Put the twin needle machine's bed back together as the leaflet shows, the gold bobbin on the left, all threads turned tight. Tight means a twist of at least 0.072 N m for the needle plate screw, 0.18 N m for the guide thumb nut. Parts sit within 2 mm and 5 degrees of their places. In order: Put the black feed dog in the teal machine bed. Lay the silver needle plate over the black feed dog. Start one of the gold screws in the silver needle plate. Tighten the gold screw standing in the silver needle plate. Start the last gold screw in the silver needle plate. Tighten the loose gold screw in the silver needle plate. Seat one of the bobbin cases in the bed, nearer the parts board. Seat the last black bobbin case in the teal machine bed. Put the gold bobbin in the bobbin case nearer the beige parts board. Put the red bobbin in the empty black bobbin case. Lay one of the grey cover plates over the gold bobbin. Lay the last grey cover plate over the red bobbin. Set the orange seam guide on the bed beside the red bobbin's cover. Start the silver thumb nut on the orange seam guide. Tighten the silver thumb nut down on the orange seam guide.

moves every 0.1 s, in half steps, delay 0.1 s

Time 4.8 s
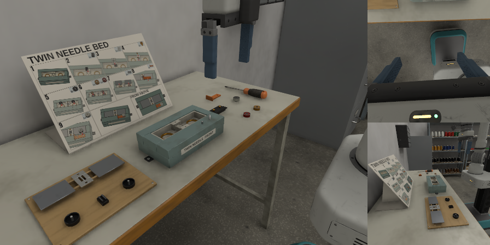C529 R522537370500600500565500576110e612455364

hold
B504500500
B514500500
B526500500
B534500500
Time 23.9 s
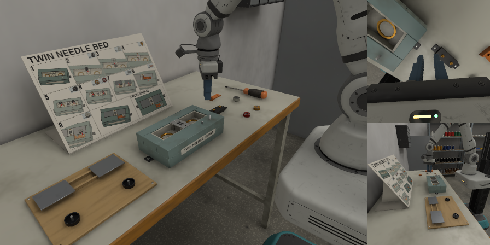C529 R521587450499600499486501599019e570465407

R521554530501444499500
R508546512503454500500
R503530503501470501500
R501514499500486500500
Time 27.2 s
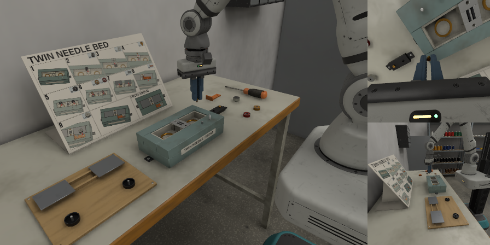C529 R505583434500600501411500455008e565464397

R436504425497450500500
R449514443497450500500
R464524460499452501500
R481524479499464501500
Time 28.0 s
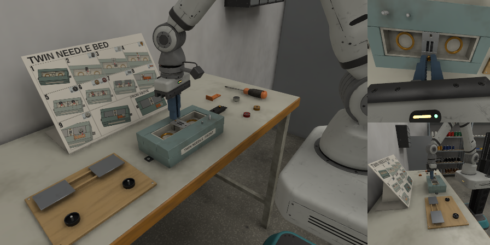C529 R492589418500600500445500417008e556468394

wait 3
R500502500
R500504500
R500504500
R500504500
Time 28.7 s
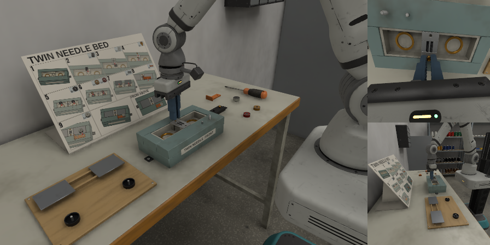C529 R492589418500600500444500417008e555468394

R500506500
R500508500
R500508500
hold
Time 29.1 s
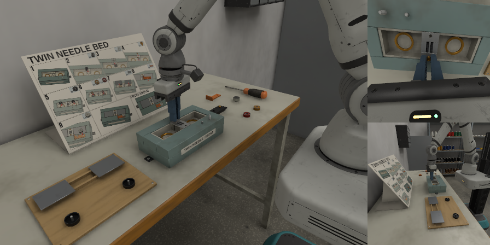C529 R492590418500600500444500417008e555468394

hold
R500502500499548501500
R500502500499598501500
R500502500500620500500
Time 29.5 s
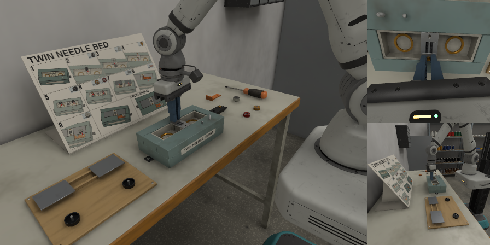C529 R492590418500600500426500432008e555468394

R500502500501620499500
R500502500500620500500
R500500500500622500500
R500502500500622500500
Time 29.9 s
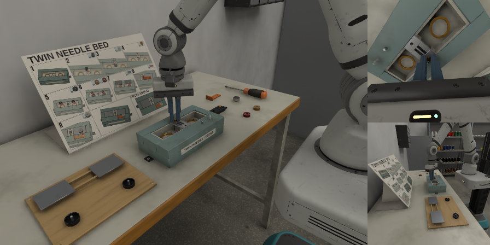C529 R492590418500600500401500515008e555468394

R500502500500620500500
R500500500500620500500
R500500500500620500500
R500500500500620500500
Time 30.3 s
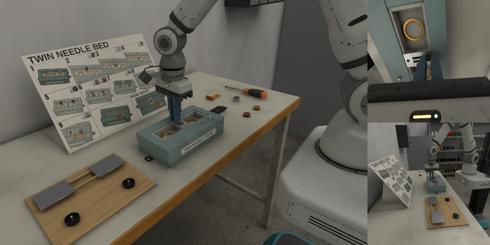C529 R492590418500600500450500586008e555468394

R500500500500620500500
R500500500500620500500
R500500500500622500500
R500500500500622500500
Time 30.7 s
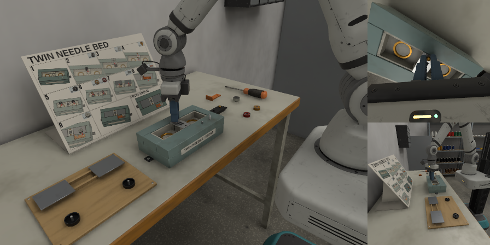C529 R492590418500600500536500593008e555468394

R500500500500620500500
R500500500500620500500
R500500500500620500500
R500500500500620500500
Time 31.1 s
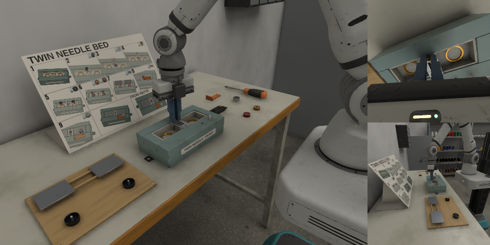C529 R492590418500600500595500530008e555468394

R500500500500620500500
R500500500500620500500
R500502500500620500500
R500500500500620500500
